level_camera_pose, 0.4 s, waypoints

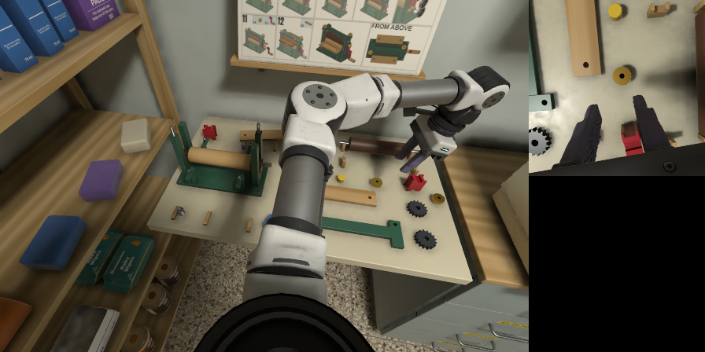R 361 491 464, -27 96 3, 5 -2 100, 35. Base. Head 10 50. Camera 604, 0 76 65, 100 0 0
R590623366473596503505498600035 B500500500 E500500

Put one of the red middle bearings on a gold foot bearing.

R611633367466594500501500600035 E499500
